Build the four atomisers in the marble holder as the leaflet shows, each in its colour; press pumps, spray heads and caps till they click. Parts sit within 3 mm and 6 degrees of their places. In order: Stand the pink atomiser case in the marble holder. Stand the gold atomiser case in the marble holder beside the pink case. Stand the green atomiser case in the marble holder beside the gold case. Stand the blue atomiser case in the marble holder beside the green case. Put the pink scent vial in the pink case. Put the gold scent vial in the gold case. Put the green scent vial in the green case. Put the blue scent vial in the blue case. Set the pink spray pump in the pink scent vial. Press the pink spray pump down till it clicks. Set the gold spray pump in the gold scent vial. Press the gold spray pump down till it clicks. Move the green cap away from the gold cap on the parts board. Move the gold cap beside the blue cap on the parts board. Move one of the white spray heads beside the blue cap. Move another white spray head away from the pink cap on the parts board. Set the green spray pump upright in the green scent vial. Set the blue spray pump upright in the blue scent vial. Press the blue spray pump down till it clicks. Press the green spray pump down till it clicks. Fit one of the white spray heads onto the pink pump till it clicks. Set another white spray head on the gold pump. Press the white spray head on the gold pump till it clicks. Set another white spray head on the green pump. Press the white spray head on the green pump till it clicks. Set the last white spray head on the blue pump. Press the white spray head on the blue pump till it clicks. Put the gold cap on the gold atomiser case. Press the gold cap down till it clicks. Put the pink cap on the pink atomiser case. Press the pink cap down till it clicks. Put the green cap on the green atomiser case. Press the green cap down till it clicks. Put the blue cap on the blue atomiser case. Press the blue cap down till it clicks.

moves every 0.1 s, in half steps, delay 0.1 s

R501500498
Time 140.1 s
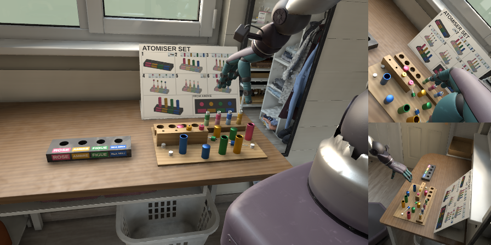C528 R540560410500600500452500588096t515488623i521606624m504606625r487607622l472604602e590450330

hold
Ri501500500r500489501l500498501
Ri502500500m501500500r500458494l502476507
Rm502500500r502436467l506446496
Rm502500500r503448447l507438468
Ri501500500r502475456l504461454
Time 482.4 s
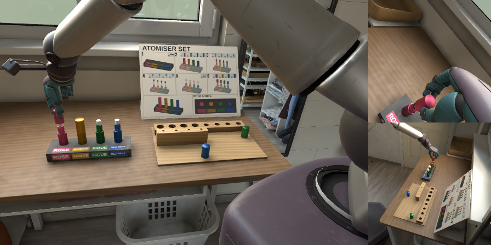C528 R416586409499600503441497580017t515530624i524563625m506563625r490543556l478542551e498488345

R503534499
R503528499
R503522499
hold
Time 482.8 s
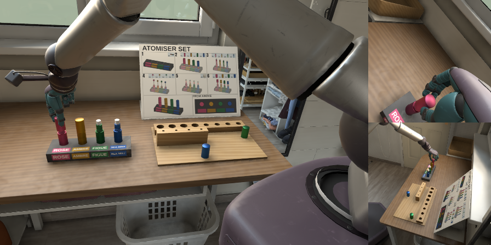C528 R416592410499600503441497580017t514531624i524563625m505563625r490543556l478542551e496491345

hold
R503498499
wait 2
Rt500506499i499497499m500497499
R503496499t500499500i500499500m500499500
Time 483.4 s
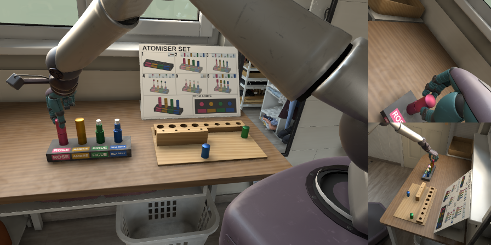C528 R416592410499600503441497580017t514531624i524563625m505563625r490543556l478542551e496491345

Rt500498500i500502500m500502500
R503490499t500496500i500505500m500505500
R503472499t500494500i500509500m500508500r500499502l500499501
R503456497r500498506l501497503
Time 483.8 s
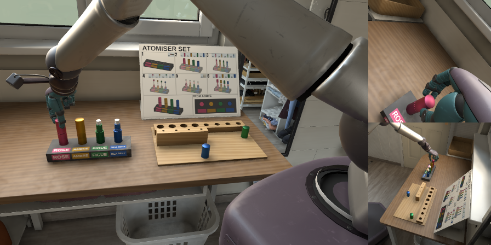C528 R416591410499600503441497580026t514526624i524567625m505568625r490542556l478542551e496490345

R512462488t501496500i500504500m501504500r500499504l500499504
R519480478i499501500r500499503l500499503
R524492471r500499505l500500506
R523498473
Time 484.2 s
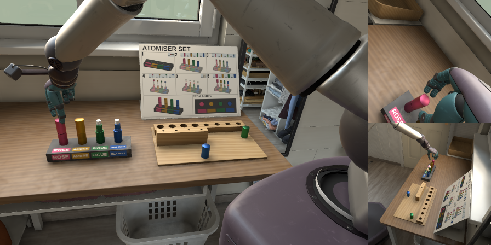C528 R418586406498600503441497580034t515523624i524572625m506572625r490540561l478540556e498485342

R516502483r500500504
R508508491
R504516495r500500501
R506522496
